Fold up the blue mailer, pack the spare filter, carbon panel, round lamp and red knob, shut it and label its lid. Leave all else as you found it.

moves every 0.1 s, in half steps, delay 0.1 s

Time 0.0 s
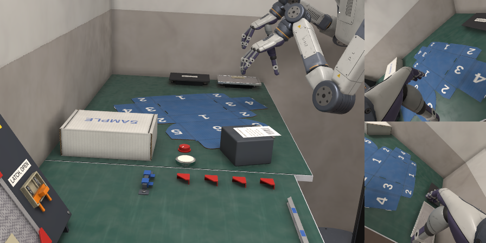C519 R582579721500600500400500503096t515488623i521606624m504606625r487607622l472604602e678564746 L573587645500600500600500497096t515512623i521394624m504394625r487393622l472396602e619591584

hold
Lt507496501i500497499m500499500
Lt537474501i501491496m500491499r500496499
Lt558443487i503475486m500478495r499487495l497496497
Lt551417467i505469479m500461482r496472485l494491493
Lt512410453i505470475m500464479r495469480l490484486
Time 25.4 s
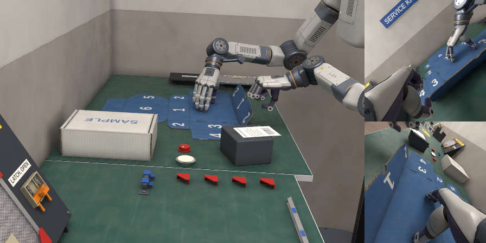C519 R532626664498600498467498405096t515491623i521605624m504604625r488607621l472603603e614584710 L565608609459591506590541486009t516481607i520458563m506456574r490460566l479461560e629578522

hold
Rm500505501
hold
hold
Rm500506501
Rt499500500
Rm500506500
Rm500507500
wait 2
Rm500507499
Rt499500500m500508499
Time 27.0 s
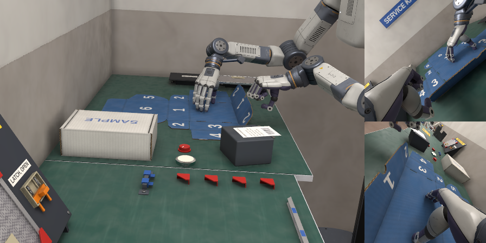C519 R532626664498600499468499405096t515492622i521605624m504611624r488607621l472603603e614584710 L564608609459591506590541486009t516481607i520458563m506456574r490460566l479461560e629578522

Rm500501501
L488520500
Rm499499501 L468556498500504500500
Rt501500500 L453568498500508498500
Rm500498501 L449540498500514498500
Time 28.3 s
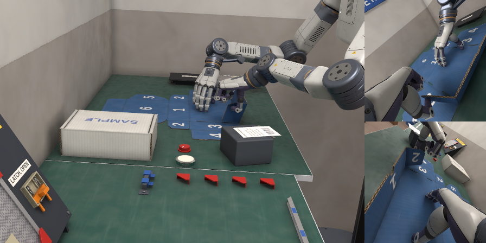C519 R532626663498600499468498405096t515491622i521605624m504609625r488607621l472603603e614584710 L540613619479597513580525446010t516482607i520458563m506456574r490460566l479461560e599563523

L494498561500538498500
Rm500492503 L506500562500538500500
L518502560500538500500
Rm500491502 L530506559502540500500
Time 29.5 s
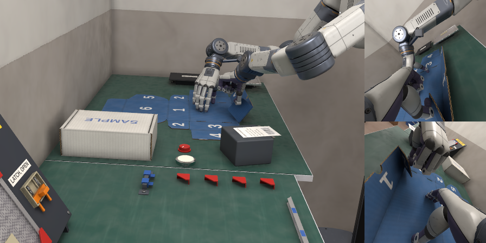C519 R531626663498600499468498405096t515490622i521605624m504608625r488607621l472603603e614584710 L550614643490597522536524410009t516481607i520458563m506456574r490460566l479461560e582552534

hold
hold
Rm500487503 L498504502
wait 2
Rm500486503
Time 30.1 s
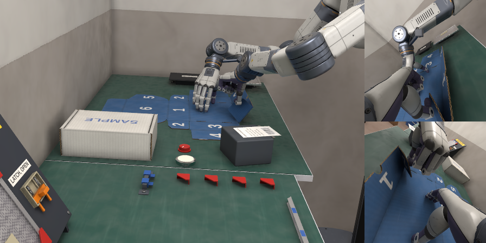C519 R531626663498600498468498405096t515490622i521605624m504608625r488607621l472603603e614584710 L550614643490597522537524410009t516481607i520458563m506456574r490460566l479461560e582552534

hold
Rm500486502
L493500495
Rm501486502 L473484465500488500500
Rm501485502 L455468433500476500500
L467460409500470498500e540482431
L486464403500470498500e549482425
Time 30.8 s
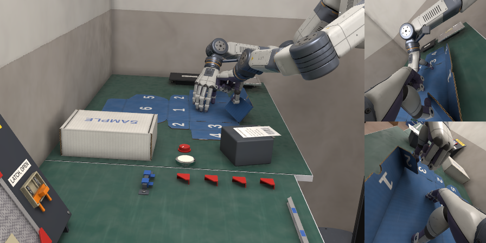C519 R531626663498600498468498405096t516490622i521605624m504607625r488607621l472603603e614584710 L544610634488597521546524415009t516481607i520458563m506456574r490460566l479461560e587550525

L479482412496470499500
L455504433491470495500
L425526451489470491500
Rm501485503 L406542459485468490500
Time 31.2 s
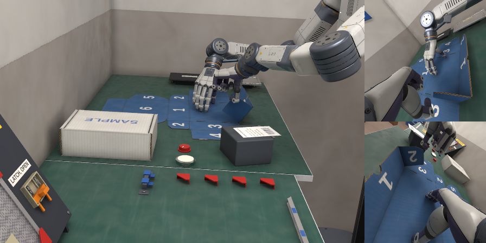C519 R531626663498600498468498405096t515490622i521605624m504607625r488607621l472603603e614585710 L538607617486598515564520426009t516481607i520458563m506456574r490460566l479461560e592548518

L399548464485468490500
L399548464485470490500
Rt500502501 L399548464485470490500e459502556
L397548465483470490500e458500564
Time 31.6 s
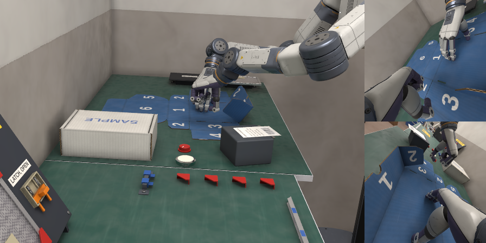C519 R531626663498600498468498405096t516490622i521605624m504607625r488607621l472603603e614585710 L518616609492600502580508440009t516481607i520458563m506456574r490460566l479461560e585550528

L399550464483468490500e459504574
Rm501485502 L405546467485470492500e463506577
L441530479489482495500
L475512493
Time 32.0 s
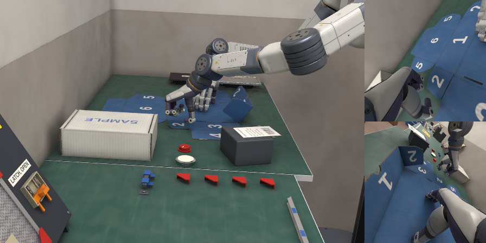C519 R531626663498600498468498405096t516490623i521605624m504607625r488607621l472603603e614584710 L499626601500600491591496458009t516481607i520458563m506456574r490460566l479461560e577550542

hold
Rt499503500m500485502
hold
hold
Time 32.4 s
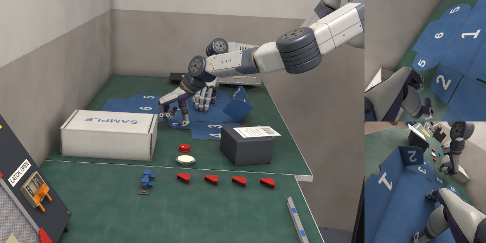C519 R531626663498600498468498405096t516490622i521605624m504606625r488607621l472603603e614584710 L498626601500599490591496459009t516481607i520458563m506456574r490460566l479461560e577550542

hold
L496504502
hold
hold
hold
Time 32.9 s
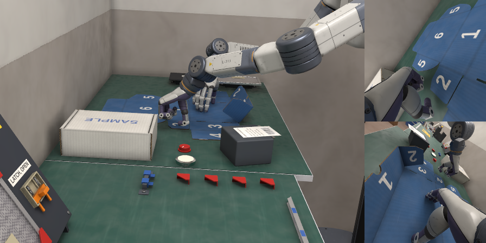C519 R531626663498600498468498405096t516490622i521605624m504607625r488607621l472603603e614584710 L498626601500599490591496459009t516481607i520458563m506456574r490460566l479461560e577550543

hold
hold
hold
Rm501484502
hold
hold
hold
hold
R505524507
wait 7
L499522504496500500500
Rt499502500m501483502 L499540508494500499500
L500536514494500499500
Rm501483503 L498518516
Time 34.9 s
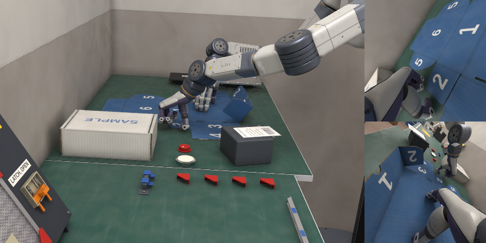C519 R531626663498600498468498405096t516490622i521605624m504606625r488607621l472603603e614584710 L498631602500599487591494459009t516481607i520458563m506456574r490460566l479461560e577553546

L498506516
L500506514502500500500
L499504510516500500500
L499502508530500500500
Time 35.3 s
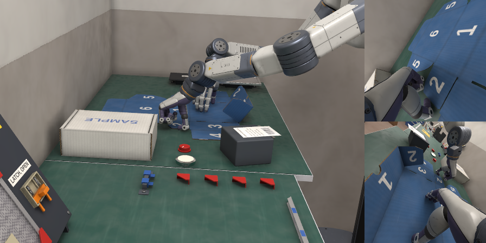C519 R531626663498600498468497405096t515490622i521605624m504606626r488607621l472603603e614584710 L498631604500599490591496459009t514481606i520458563m506456574r490460566l479461560e577553547

L497500506538500499500
Rm501484502 L497498508540500499500
L497496508540498501500t503500500
L497492508540498501500
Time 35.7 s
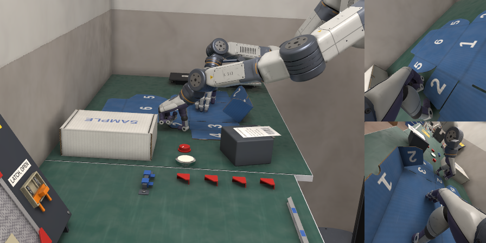C519 R531626663497600498468497405096t515491622i521605624m504601626r488607621l472603603e614584710 L498630606500599517591507460010t514482607i520458563m506456574r490460566l479461560e581556541

Rm501490502 L497490504536500500500e514506480
Rm501493502 L496486500530500500500e512506484
Rm501495502 L497486504520500501500e509504489
Rm500496502 L497484506510498501500
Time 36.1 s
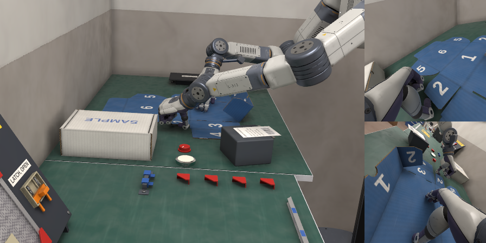C519 R531626663497600498468497405096t515491622i521605624m505599626r488607621l472603603e614584710 L498627608500593537591516462010t516482607i520458563m506456574r490460566l479461560e584557538

Rm500498502 L497480508500500500500
Rt500501501m500499502 L496474513494500499500
Rt501501501m500500502 L496472517492500499500
Rm500502502 L497472521490500499500
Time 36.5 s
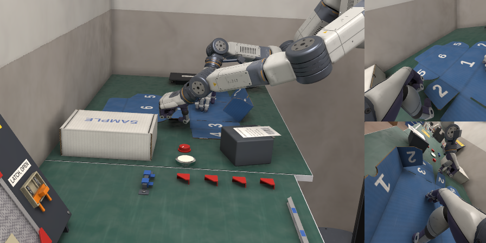C519 R531626663497600498468497405096t515492623i521605624m504600626r488607621l472603603e614584710 L498622609499594535591515462010t515482607i520458563m506456574r490460566l479461560e582554536

Rt501500500m500503502 L497472525492500499500
Rm500504502 L496472531494500499500
Rm500505501 L496476535492500499500
Rt501499500m500506501 L497480539492500499500
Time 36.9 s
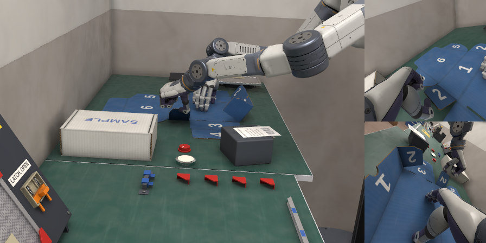C519 R531626663497600498468497405096t515492623i521605624m504601626r488607621l472603603e614584710 L498615615500595530591513461009t515481607i520458563m506456574r490460566l479461560e580551538

Rt502499500m500507500 L495486543490498499500e481488527
Rm500508500 L496492549490498499500
Rm500509500 L494498551492500499500
Rm499510500 L494506551494500499500
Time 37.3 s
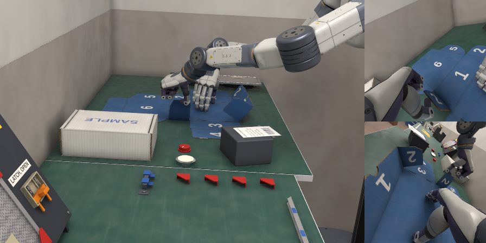C519 R531626664497600498468497405096t516493623i521605624m505602626r488607621l472603603e614584710 L498613624500597524591510461009t516481607i520458563m506456574r490460566l479461560e576549545

L494518551490500499500
Rm499511500 L496530551484500500500
Rm499511499 L496540549480500500500
Rm499512499 L495548543480500499500
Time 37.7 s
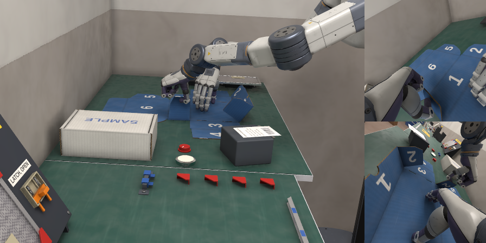C519 R532626664497600498468497405096t516492623i521605624m504603626r488607621l472603603e615584710 L498617634500599514591506460009t516481607i520458563m506456574r490460566l479461560e573551557

Rm499513499 L494550535480500499500
L495546527482500500500
Rm499506499 L497542521486500500500
Rm499503500 L498536514
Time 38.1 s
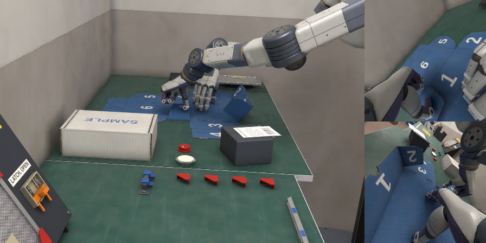C519 R532626664498600499468499405096t516491623i521605624m504613625r488607621l472603603e614584710 L498626640500600502591501459009t516481607i520458563m506456574r490460566l479461560e573553570

Rm500501500 L497524506496500500500
Rm500499501
Rm500498501
Rm500496501
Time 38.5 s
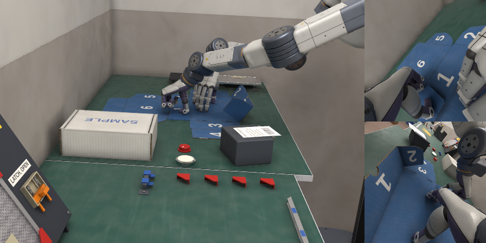C519 R532626664498600499468499405096t516491623i521605624m504612624r488607621l472603603e614584710 L498628641500600500591500459009t516481606i520458563m506456574r490460566l479461560e573554573

Rm500495501
Rm500494501
Rt502501500m500493502 L496502499
Rm501492502 L496470482e490482465
L495434462e485466431
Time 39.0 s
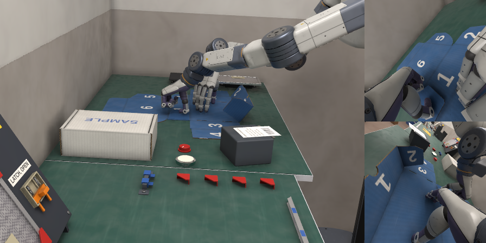C519 R531626663498600500468499405096t516490622i521605624m503612624r488607621l472603603e614584710 L498628640500600500591500459009t516481606i520458563m506456574r490460566l479461560e573553570

Rm501490503 L496422434e491462408
Rm500489503 L500436417e500468405
Ri500501500m500488503 L500464403e510476406
Rm500488503 L501488397
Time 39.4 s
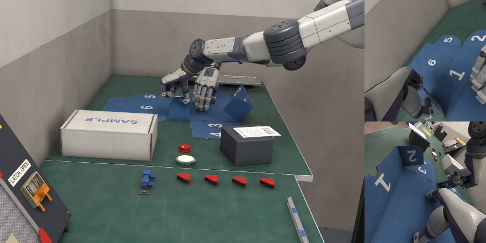C519 R531626663498600499468499405096t516490622i521605624m504611624r488607621l472603603e614584710 L498613626499600500591501459009t516481607i520458563m506456574r490460566l479461560e572546551

Rm501487503 L518512401498502498500
Rm501486503 L537524411496506499500
Rm501485503 L552532417494510499500
Rm501484503 L557534420492510499500
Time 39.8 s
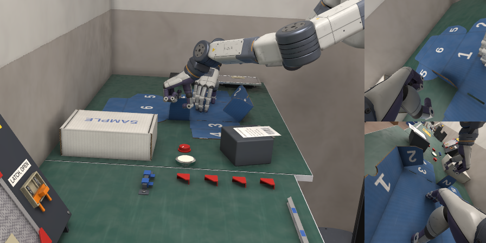C519 R531626663498600499468499405096t516489622i521606624m504611624r488607621l472603603e614584710 L504616606499600498590500457009t516481607i520458563m506456574r490460566l479461560e579546534

Rm501483503 L563536420492510497500e543494428
Rm501483504 L561536420492510497500e546490432
Rm501482504 L561536420494510499500e548490436
Rm501481503 L559534426494510499500
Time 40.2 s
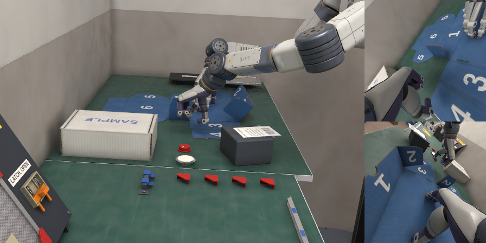C519 R531626663498600499468498405096t516489622i521606624m504610624r488607621l472603603e614584710 L516622589500600492587496450009t516481607i520458563m506456574r490460566l479461560e589545519

Rm501481503 L538522449
L514512480498502498500
Rt500502500m501481503
L497502504
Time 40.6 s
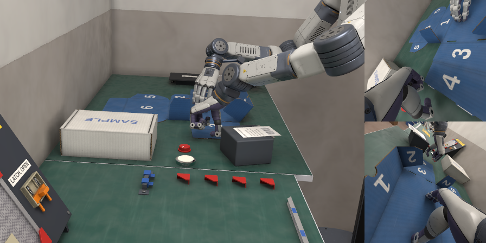C519 R531626663498600498468498405096t517490622i521606624m504607625r488607621l472603603e614584710 L523626580499599490585495447009t516481607i520458563m506456574r490460566l479461560e593544514

hold
hold
hold
Rm501482502 Le510520501
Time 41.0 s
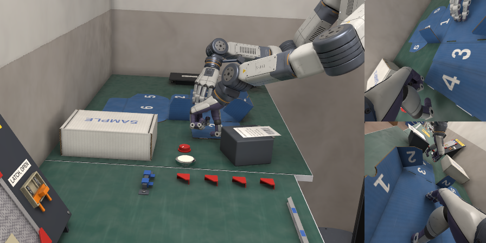C519 R531626663498600498468497405096t517490622i521606624m504607625r488607621l472603603e614584710 L523626580500599490585495447009t516481607i520458563m506456574r490460566l479461560e593544515

Le520536501
Le525544505
Le527544507
Rt499502500 Le527544509
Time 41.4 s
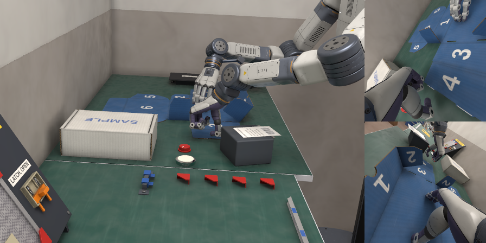C519 R531626663498600498468497405096t517490622i521606624m504606625r488607621l472603603e614584710 L523626580500599490585495447009t516481607i520458563m506456574r490460566l479461560e598552515

Le528546511
Le526546515
Rt499502501 Le526546517
Le520534514
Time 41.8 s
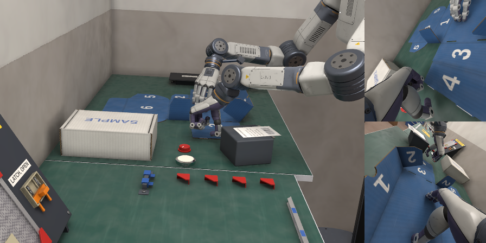C519 R531626663498600498468497405096t517490622i521606624m504606625r488607621l472603603e614584710 L523626580500599490585495447009t516481607i520458563m506456574r490460566l479461560e603561518

hold
Rm501483502
Rt498502500
hold
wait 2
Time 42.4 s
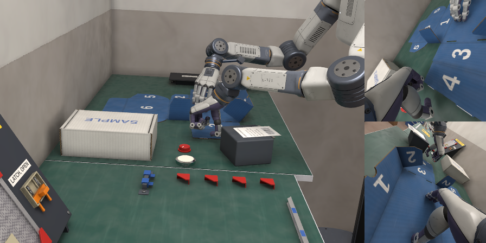C519 R531626663498600498468497405096t516490622i521606624m504606625r488607621l472603603e614585710 L523626580500599490585495447009t516481607i520458563m506456574r490460566l479461560e605563519

L498522514496502499500
Rm501485502 L499540526492502499500
L500538530
L497518523
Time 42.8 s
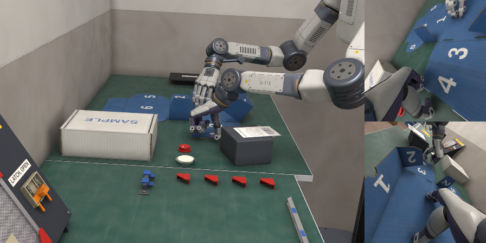C519 R531626663498600498468497405096t516490622i521606624m504604625r488607621l472603603e614585710 L524631584500599486584493447009t516481607i520458563m506456574r490460566l479461560e603566523

Rm501487503 L496506517
L498504514502500500500
L499502510514500500500
Rt498502500 L499500508530500500500
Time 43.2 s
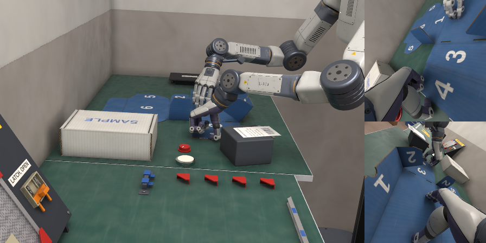C519 R531626663498600498468497405096t516491622i521606624m504604626r488607621l472603603e614585710 L524631586500599490584495447010t514482607i520458563m506456574r490460566l479461560e603567524

Rm501488502 L499496506538500499500
Rm501489502 L497494506540500499500
L497492508542500499500
Rm501490502 L497488506540500501500
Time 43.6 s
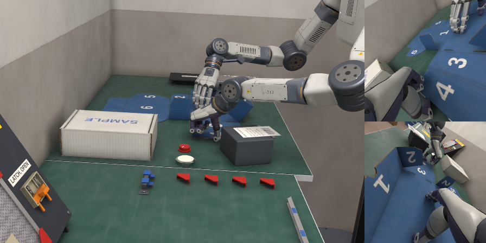C519 R531626663497600498468497405096t514491622i521606624m504601626r488607621l472603603e614585710 L524630588501598521584510447010t514482607i520458563m506456574r490460566l479461560e607566519

Rm501492502 L497484504534498502500
Rt500501500m501495502 L496482500526498501500
Rm501496502 L496478502518498500500
Rt501500500m501497502 L495474505510500499500
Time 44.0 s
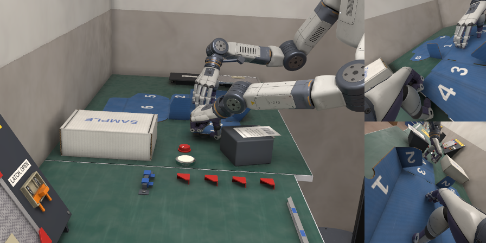C519 R531626663497600498468497405096t514492622i521606624m504601626r488607621l472603603e614585710 L524626588500594535584519450010t514482607i520458563m506456574r490460566l479461560e610565516

Rt501500501m501498502 L495468509504500500500
Rm501499502 L496462513498500500500
Rt502500500m501500502 L496456517494500501500
Rm501501502 L497454523492500499500
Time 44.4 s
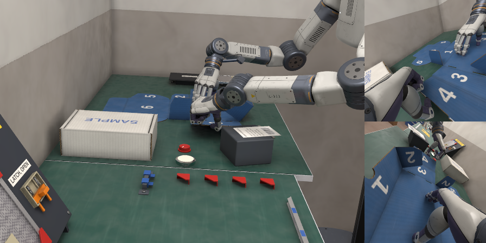C519 R531626663497600498468497405096t515492623i521606624m504601626r488607621l472603603e614585710 L524618591500594535584519450010t516482607i520458563m506456574r490460566l479461560e609563515

Rm501503502 L496452531492500499500
L497452537494500499500
Rm500504501 L498454545494500499500
Rm500505500 L496460551492500499500
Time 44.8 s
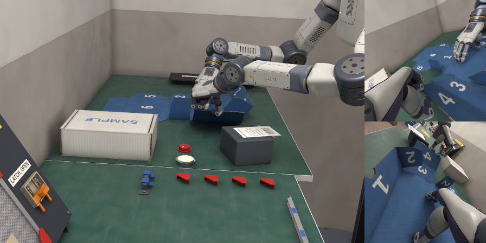C519 R531626664497600498468497405096t516492622i521606624m504602626r488607621l472603603e615585710 L524608597500595530584516449010t515482607i520458563m506456574r490460566l479461560e606561516

L495466557490500499500
Rm500506500 L496470563490502499500
Rm500507500 L499472573490514503500
L500474583489528505500e449490545
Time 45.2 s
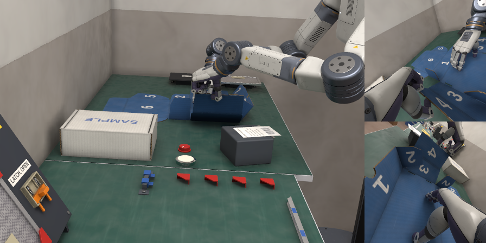C519 R531626664497600498468498405096t516493622i521606624m504603626r488607621l472603603e614585710 L524600609500597524582514445010t515482607i520458563m506456574r490460566l479461560e598562523

Rm500508500 L502480596487532506500e439488558
L501484609482532504500
Rt501499500m500509500 L502498613480530504500
L503504602480528502500
